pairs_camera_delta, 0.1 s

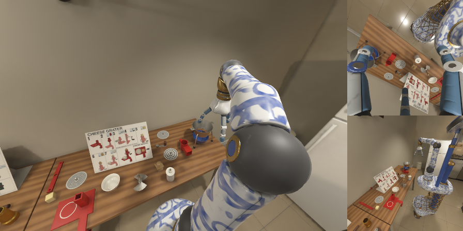R 202 50 550, 0 82 57, -86 29 -41, 142, tips 0 -82 147, 71 41 147, -71 41 147. Base. Camera 825, 0 -82 -57

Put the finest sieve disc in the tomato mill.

position x=+0 y=+0 z=-1 | base forward=+23 left=-54 turn_left=-1.4
